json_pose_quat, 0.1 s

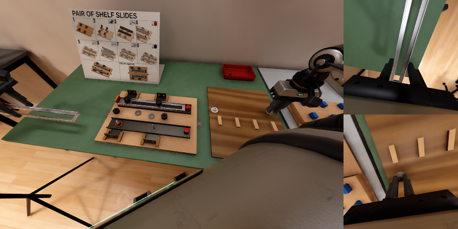R 194 -521 29, 0 0 -100, 54 84 0, 14. L 555 344 77, 0 0 -100, -84 54 0, 38. Base. Head -25 54. Camera 106 -30 393, 53 -24 -81, -42 -91 0
{"right": {"position": [0.194, -0.521, 0.029], "rotation": [0.002, 0.280, 0.960, 0.000], "gripper": 0.014}, "left": {"position": [0.555, 0.344, 0.077], "rotation": [0.001, -0.481, 0.877, -0.002], "gripper": 0.038}, "base": [0.000, 0.000, 0.000], "head": [-0.433, 0.950]}

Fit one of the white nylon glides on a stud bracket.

{"right": {"position": [0.197, -0.512, 0.055], "gripper": 0.012}, "left": {"position": [0.555, 0.344, 0.078], "gripper": 0.030}, "head": [-0.432, 0.949]}
